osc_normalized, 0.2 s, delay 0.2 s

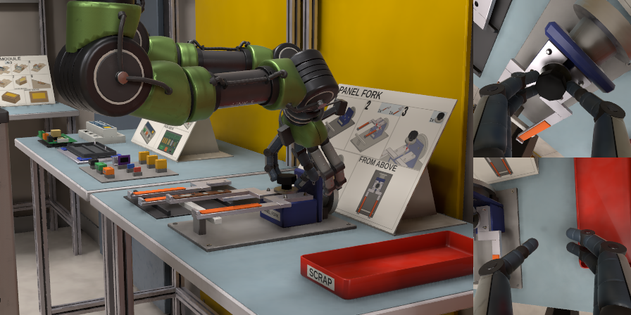R 483 -100 150, 45 13 -88, -3 -99 -17, 40, tips 0 -29 145, 12 28 147, -12 28 147. L 569 135 102, -14 20 -97, 52 -82 -25, 36, tips 0 27 145, 12 -25 146, -12 -25 146. Base. Camera -311 -1164 439, 50 85 -18, 86 -51 -1

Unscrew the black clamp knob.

[0.000, 0.000, 0.000, 0.000, 0.000, 0.000, 0.36, 0.000, 0.000, 0.000, 0.000, 0.000, 0.000, 0.000, 0.000, 0.000, -0.004, -0.001, 0.012, 0.027, 0.009, -0.420, 0.31, 0.000, 0.018, 0.001, 0.000, -0.019, 0.001, 0.000, -0.019, 0.001, 0.000, 0.000, 0.000]
